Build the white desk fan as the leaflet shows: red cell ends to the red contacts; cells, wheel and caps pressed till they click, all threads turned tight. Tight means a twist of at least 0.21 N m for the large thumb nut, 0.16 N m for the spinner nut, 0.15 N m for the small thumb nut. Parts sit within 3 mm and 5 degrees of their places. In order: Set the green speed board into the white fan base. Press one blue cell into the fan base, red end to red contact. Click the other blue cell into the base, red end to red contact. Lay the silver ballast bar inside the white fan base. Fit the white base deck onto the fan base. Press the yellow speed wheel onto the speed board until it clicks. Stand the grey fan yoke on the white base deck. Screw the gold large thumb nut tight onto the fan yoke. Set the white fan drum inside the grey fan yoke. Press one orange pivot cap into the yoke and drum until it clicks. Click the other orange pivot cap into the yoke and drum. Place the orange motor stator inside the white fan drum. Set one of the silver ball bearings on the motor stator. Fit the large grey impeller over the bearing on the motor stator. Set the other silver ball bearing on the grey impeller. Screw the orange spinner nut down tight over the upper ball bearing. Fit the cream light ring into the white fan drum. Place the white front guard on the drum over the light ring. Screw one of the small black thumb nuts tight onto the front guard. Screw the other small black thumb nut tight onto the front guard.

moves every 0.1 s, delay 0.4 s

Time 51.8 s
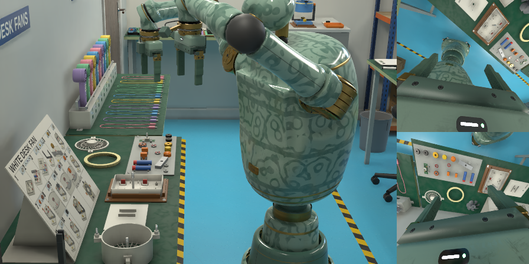C519 R463622734501600500544500410110e511569788 L496601650499600500457500590110e530557588

hold
B501497494
B502490480
R500500501 B504481462
L499500504 B505474447
B506470439
B506469439
B505473447
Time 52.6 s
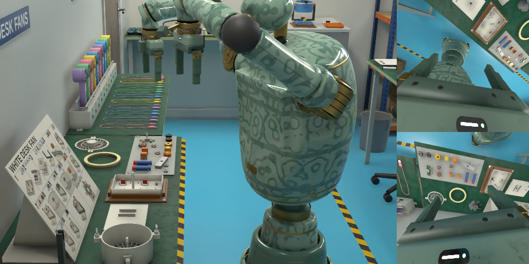C519 R464621740500600501540500408110e513569791 L494601654499600500461500592110e527557590

B503481461
B502490479
hold
hold
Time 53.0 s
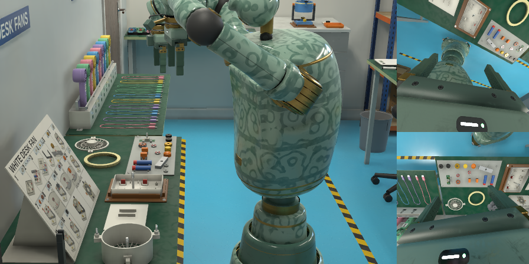C519 R469622770501600500524500403110e526569810 L484601681500600499477500597110e507557610

hold
hold
hold
R500503499e504489493 L500503499e499504500
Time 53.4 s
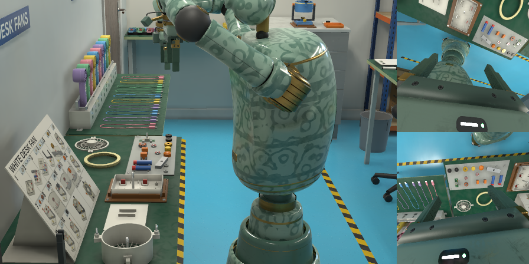C519 R472622779500600500519499402110e533569818 L483601690499600499482501598110e499556620

R500511499e507479483 L499511498e495513499
R499519499e507481478 L499520499e491523499
R499523500500500500500e505490479 L499525500500500499500e487530499
R500524500e504498482 L499525500e487531499
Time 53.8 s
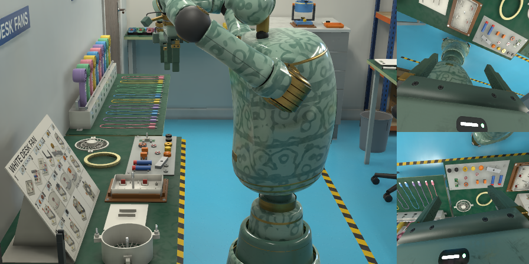C519 R472622779501600500519500402110e533569818 L483601689499600500482500598110e499557620

R501521500e504502484 L500521500e486532499
R502514500e506504485 L502514500500500501500e488529500
R502505500e506500488 Le499508500
Re504497494 L502500500500500501500
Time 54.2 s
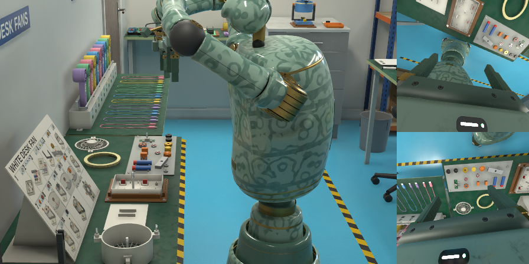C519 R472629779501600500519500402110e535562811 L482608689500600500482500598110e496565619

Le505492498
L501500500
hold
R499501500500499500497 L500500499
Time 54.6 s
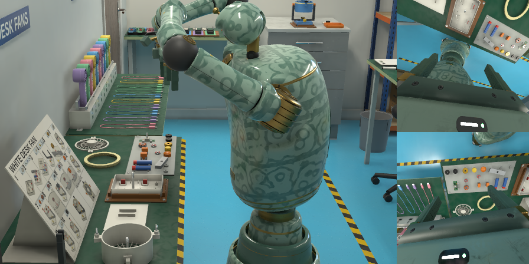C519 R472636779501600500519500402110e537563804 L482615689499600500482500598110e492575619

R499503501500497500500 L503502493500499500500
R498507502500494501492e495512511 L505505484500497500500
R495513503500489500500e492519516 L508509470500495500500
R492518504500484500492 L510512458500493500500
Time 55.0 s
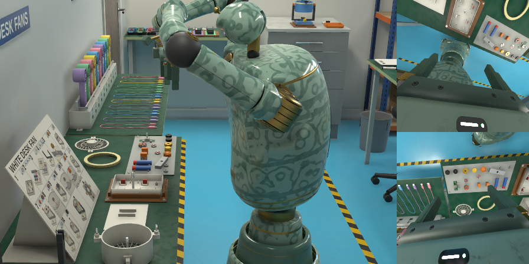C519 R472636779501600500519500402109e537562804 L482615689499600500482500598110e493573619

R491521505500482500500 L512514451500492499500
R492521505500482500492 L513515448500492499500e515511449
R492520506500482500500 L514515448500492499500e518514450
R492520506501482501492 L514515449500492499500e522515452
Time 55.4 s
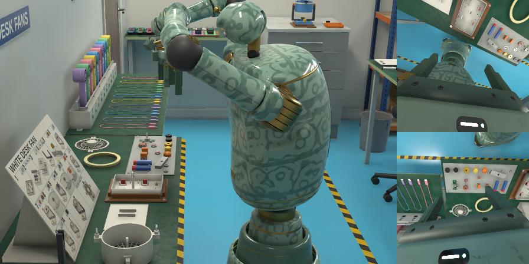C519 R470640780501600500531499405091e535567808 L485617680499600500477500597110e494573612

R492521506501482501500 L514515448499491499500e527516452
R492520505501482500492 L513515449499491500500
R492520505500482500500 L513515449499492499500
R491520506500482500492 L513515448499492499500
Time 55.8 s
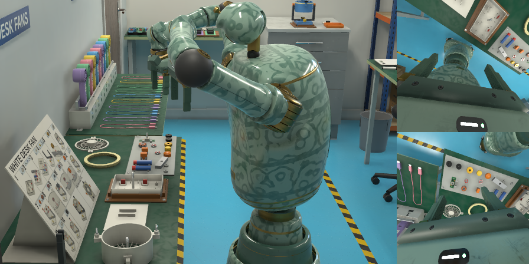C519 R466648782501600499555499417075e530577814 L490624659499600501466499594110e500578590

R492520506500482500500 L514515448499492499500
R492520505501483500492 L513514449500492500500
R492521505501483501500 L513515449500492500500
R492521505500482501492 L513515449499491499500
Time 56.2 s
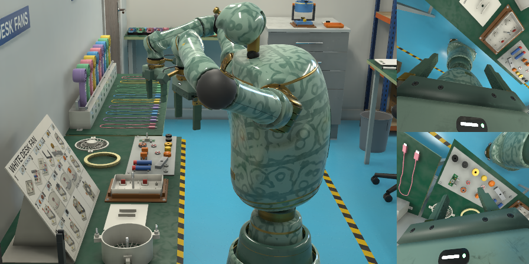C519 R463657784500600499575499434059e525587818 L496630637500600501454499589110e514585571

R492520506500482500500 L513514450499492499500
R492520506500482500492 L512513453499493500500
R492520505501482500500 L509511464499494500500
R492521505501483500493 L505507477499496500500
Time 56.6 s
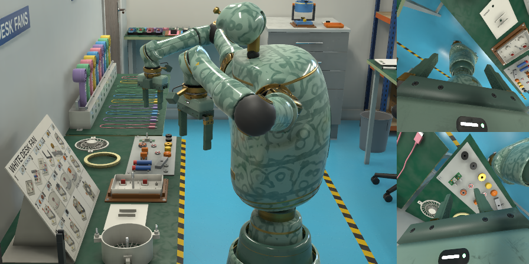C519 R459665786500600500588500453051e522597821 L501636618499600501445499584110e535596555

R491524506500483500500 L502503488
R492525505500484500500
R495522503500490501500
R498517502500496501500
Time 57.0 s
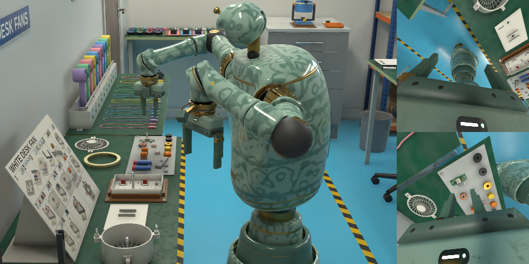C519 R455675789500600500598500482028e519606822 L506642599500600501436499577110e555607550

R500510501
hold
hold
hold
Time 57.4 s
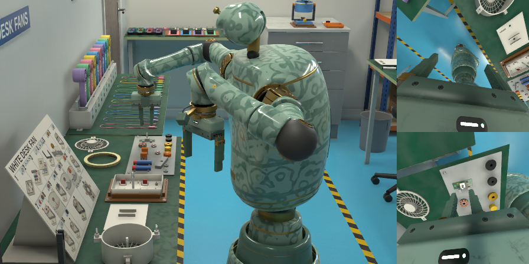C519 R452685791500600499600500500028e516614822 L506643597500600501435500576110e557608550

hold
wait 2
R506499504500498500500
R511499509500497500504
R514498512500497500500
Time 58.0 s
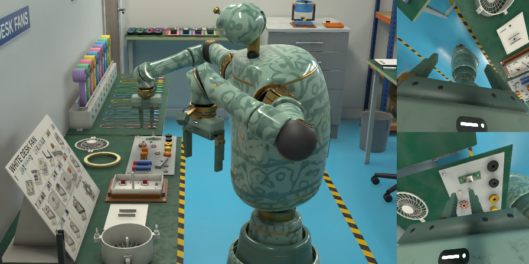C519 R453686791500600499600500501028e516615822 L506643597500600500435500576110e557608550

R513498511500497501500
R508499506
R504499502
hold
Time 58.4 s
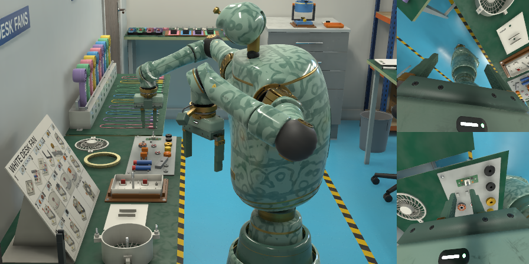C519 R455686793500600500600500503032e517610822 L506643597500600500435500576110e557608550

hold
hold
hold
hold
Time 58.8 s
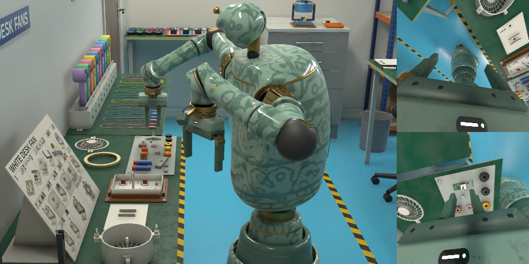C519 R458686795499600500600501506032e520603822 L506643597500600500435500576110e557608550

R500505500500500499500
R500512500
R500516500
R501517500
R501518500
R501518500
R500515500
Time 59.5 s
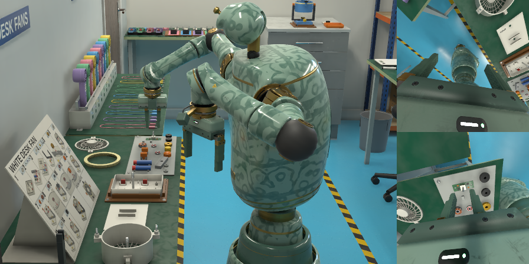C519 R458688795500600500600500506032e519605822 L506643597500600500435500576110e557608550

R500512500500500500500
R501507500
hold
hold
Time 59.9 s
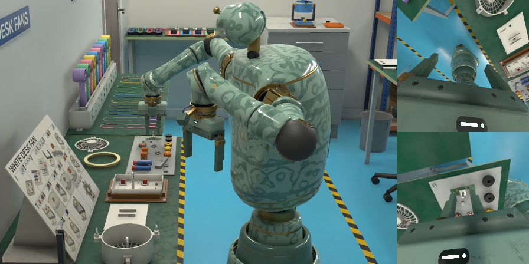C519 R458696795500600499600500505032e518610822 L506643597500600500435500576110e557608550

R500500500500500500468
hold
hold
hold
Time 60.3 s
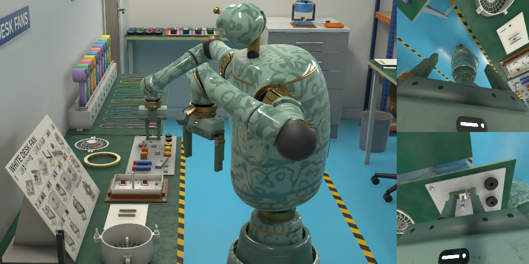C519 R458699795500600499600500505032e517612822 L506643597500600500435500576110e557608550

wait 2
R500494500
R500487499
R501476495500499500500
R502470488500496500500
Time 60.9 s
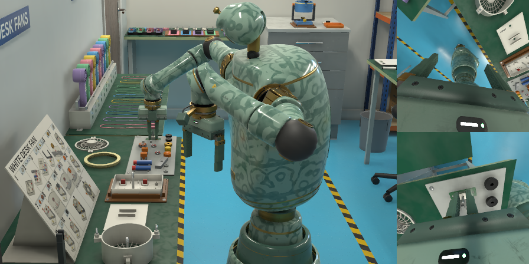C519 R458699795500600499600500505015e517612822 L506643597500600500435500576110e557608550

R503478473500490500500
R503490459500484500500
R504498452499481500500
R504499450499481500500
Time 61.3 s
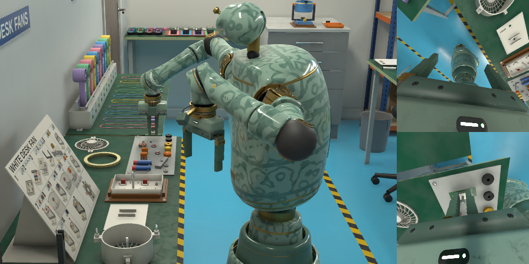C519 R459693794500600500600500507015e518609822 L506643597500600500435500576110e557608550

R504499449500481500500e480555489
R504500450500481500500e476552483
R504499450500481500500
R505500450500481500500
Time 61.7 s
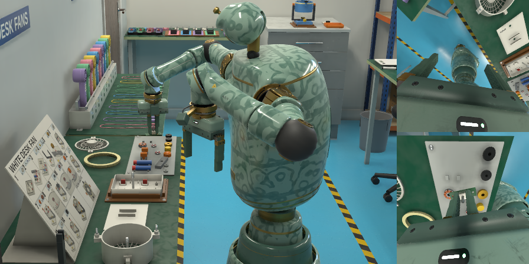C519 R460688777500600499596500529015e516615822 L506643597500600500435500576110e557608550

R505499449500481500500
R505499449500481500500
R505499450500481500500
R505499451499482500500
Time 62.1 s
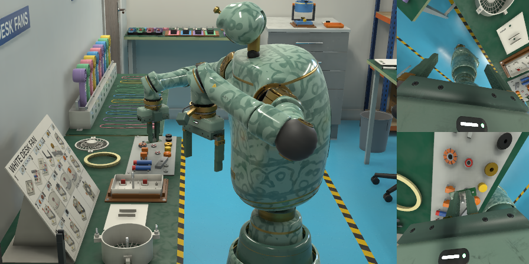C519 R462688756500600499584500554015e507637816 L506643597500600500435500576110e557608550

R505498450499482500500e469516460
R505498451500481500500e470514458
R504499450500481501500e472510456
R504499451499482501500e474503457
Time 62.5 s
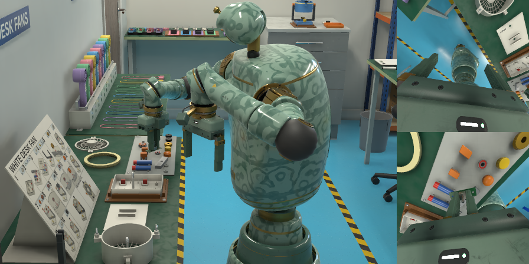C519 R465688735500600500566500575015e492648802 L506643597500600500435500576110e557608550

R505498451499482500500e475498456
R506498451500482500500e479498455
R505498450500481500500e481495453
R505499451499481500500
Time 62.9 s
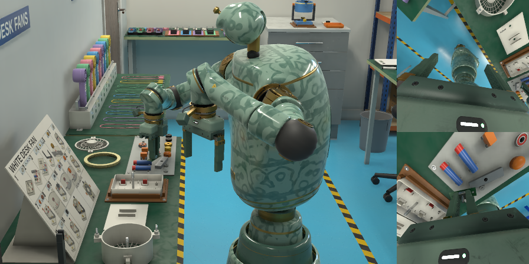C519 R467687714500600500543500590015e479653784 L506643597500600500435500576110e557608550

R505501454499482500500
R505504458499484500500
R503510473499490500500e500504476
R502514488499496500500
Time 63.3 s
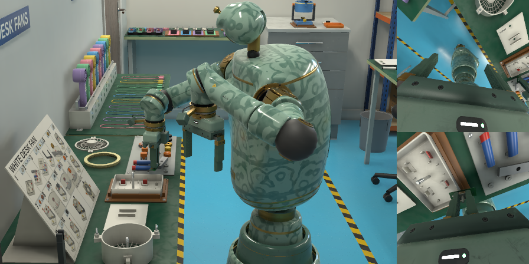C519 R469687696500600500520500598015e470652765 L506643597500600500435500576110e557608550

R500510498
hold
hold
hold
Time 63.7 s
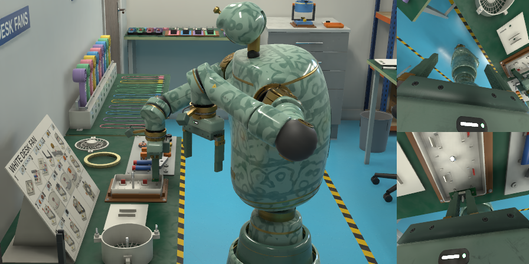C519 R471690678500600500497500600015e468653748 L506643597500600500435500576110e557608550

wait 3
R501504501
R501508502
R501510502501501500500
R501508501
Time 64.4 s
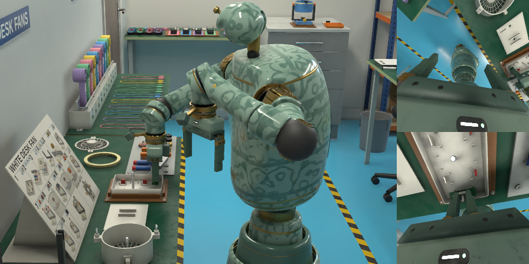C519 R470692678500600499497501600015e469655748 L506643597500600500435500576110e557608550

R501507501500500500500
R500506501
hold
hold
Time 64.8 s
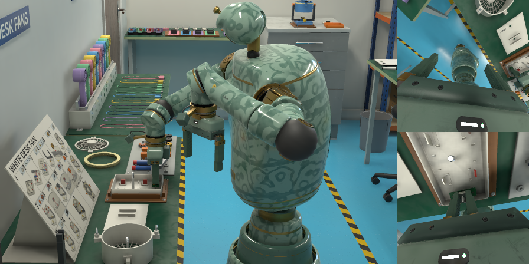C519 R471694679500600499498501600015e470656749 L506643597500600500435500576110e557608550

hold
R500502500500500500510
R500502500500500500509
hold
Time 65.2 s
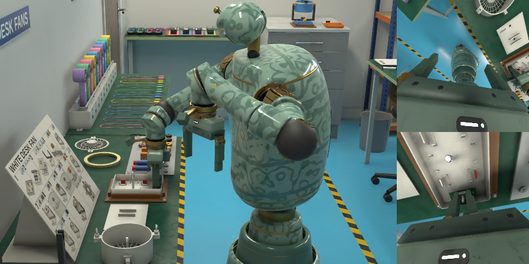C519 R471696679501600499498501600015e471658749 L506643597500600500435500576110e557608550

hold
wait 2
R501495500
R501486500
R500473501
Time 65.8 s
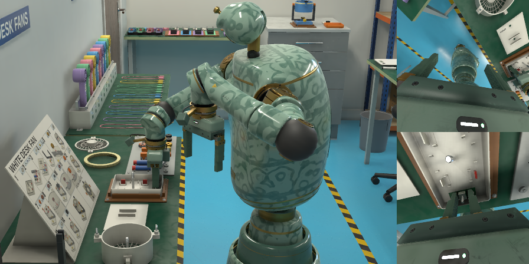C519 R471696679501600499498501600024e471658749 L506643597500600500435500576110e557608550

R499464504e485471502
R496467515e488474513
R492476528500500500504e494481527
R488491540e503494539
R486503546e511505545
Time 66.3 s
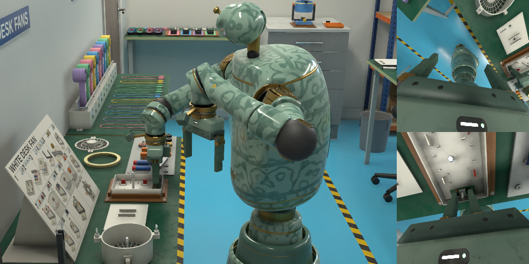C519 R471693679501600499498501600024e468653749 L506643597500600500435500576110e557608550

R487510548500500499500e517511546
R486511548500500499504e521510544
R486512548e524509542
R487512547e525508539
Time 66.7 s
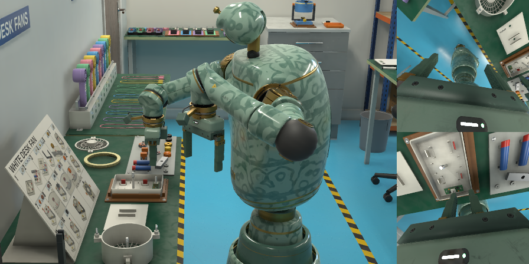C519 R467681689500600499498501600028e465645759 L506643597500600501435500576110e557608550

R487511546e526507535
R488510543
R491508533
R495505521501500500503
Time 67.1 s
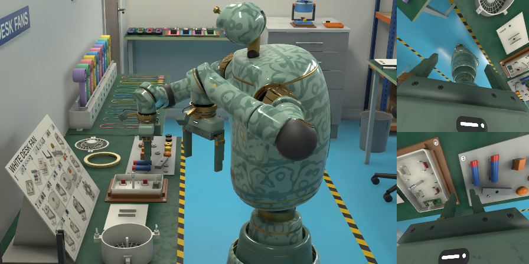C519 R461685710501600498498502600032e474650778 L506643597500600501435500576110e557608550

R497502510
hold
hold
hold
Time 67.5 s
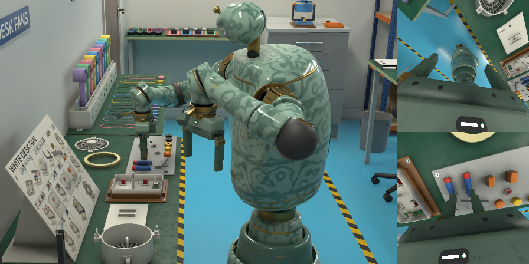C519 R456690727501600498498502600032e484652791 L506643597500600501435500576110e557608550

hold
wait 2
R500505500
R500511501
R500516501
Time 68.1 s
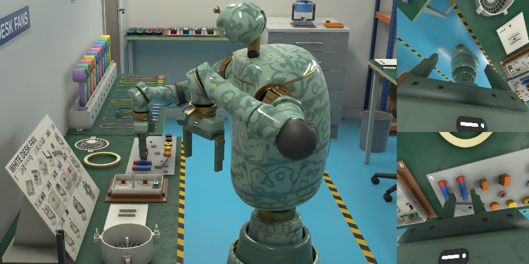C519 R455690729501600499498501600035e485652793 L506643597500600500435500576110e557608550

R500517500
R500516500
R500512500
R501506500
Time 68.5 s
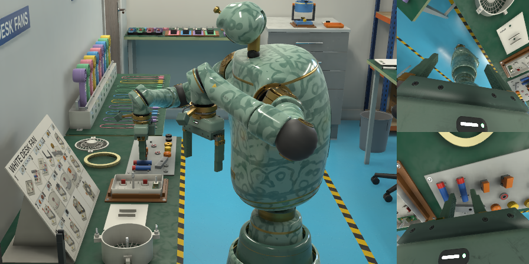C519 R455693729501600499498501600035e486653793 L506643597500600500435500576110e557608550

R501502500
hold
R500500500499500500465
hold
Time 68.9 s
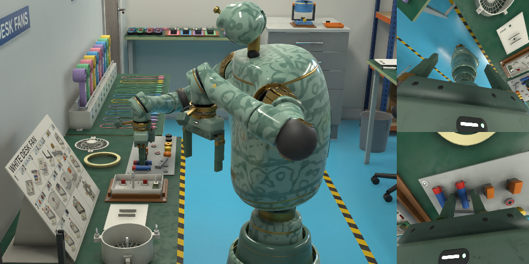C519 R455699729501600499498501600035e488657792 L506643597500600500435500576110e557608550

hold
hold
hold
hold
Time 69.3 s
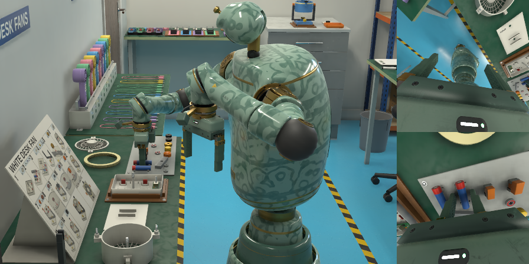C519 R455700729501600498498502600019e489658792 L506643597500600500435500576110e557608550

R500494500
R500488499e495496500
R497482496500504500500e490492497
R494481491500508500500
R490485486500513500500
R488493482500517500500
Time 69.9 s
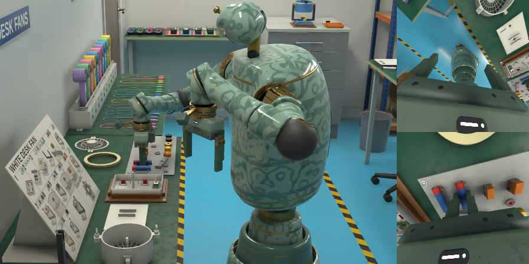C519 R455699729501600498498502600017e489658792 L506643597500600500435500576110e557608550

R487497482500518500500
R487497482500518500500
R487496481500518500500
R488497481500518500500
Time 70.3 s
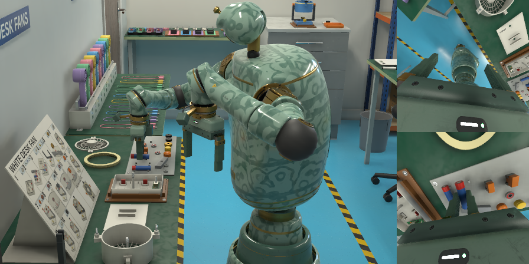C519 R453693727501600498506502600017e483654789 L506643597500600500435500576110e557608550

R489497481500518501500
R490497481500518501500
R491497480500518500500e490498481
R493497480500518500500e491498481
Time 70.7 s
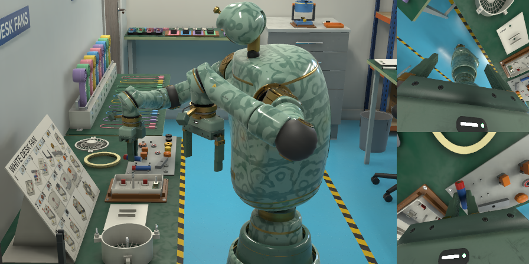C519 R447691718501600499535501594017e477652782 L506643597500600500435500576110e557608550

R495496480500518500500e491497482
R496496479500518500500e491495483
R498497479500518500500
R499497478499518500500
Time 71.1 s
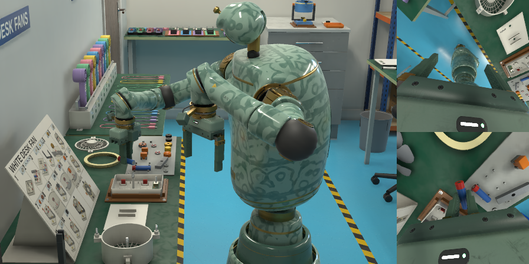C519 R442690710501600499559500581017e472650774 L506643597500600500435500576110e557608550

R501497478499518500500
R501497479500518500500
R503497478500518500500
R504496477500518501500
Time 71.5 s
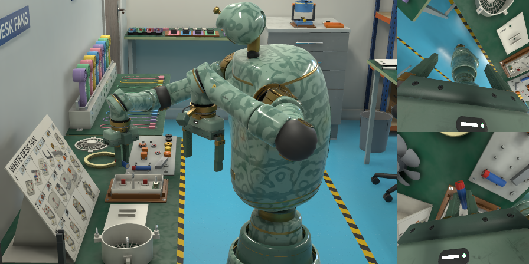C519 R440689701501600499578500563017e468648766 L506643597500600500435500576110e557608550

R505497477500518500500
R504498478500518500500
R504500478500518500500e498499481
R504502479500517500500
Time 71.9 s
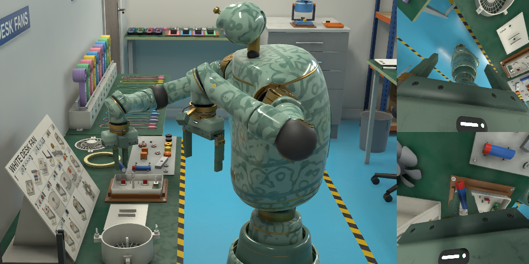C519 R441688691501600499592499540017e465645759 L506643597500600500435500576110e557608550

R504508485500511500500
R502512493499506500500
R501510498499502500500
hold
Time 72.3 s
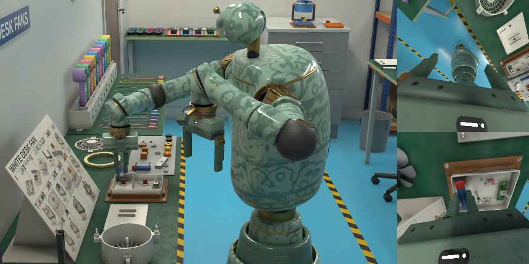C519 R443688682501600499599499514017e463643750 L506643597500600500435500576110e557608550

hold
hold
hold
hold
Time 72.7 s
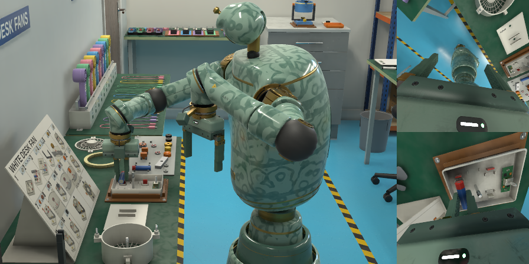C519 R443692677502600498600498502017e464645747 L506643597500600500435500576110e557608550

hold
R500503501
R499507502499499501500
R499509502
R500507501
R501507500
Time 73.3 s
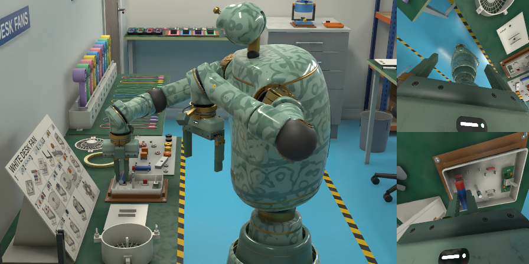C519 R443692677501600498600499503017e464645747 L506643597500600500435500576110e557608550

R501508500
hold
hold
hold
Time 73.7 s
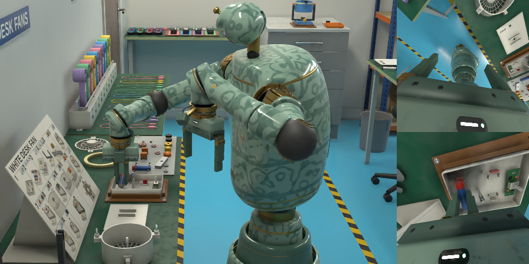C519 R443695678501600497600500503017e465648748 L506643597500600500435500576110e557608550

R500503500
R500505500
R501508501
R501510501
R500510501
R500509501
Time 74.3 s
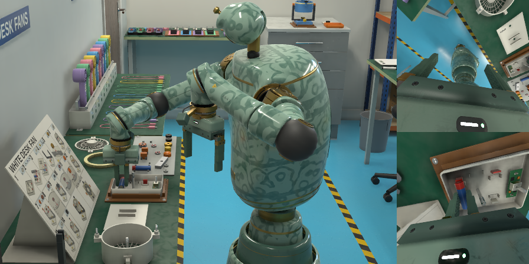C519 R443697678500600497600500503017e466649747 L506643597500600500435500576110e557608550

hold
hold
hold
hold
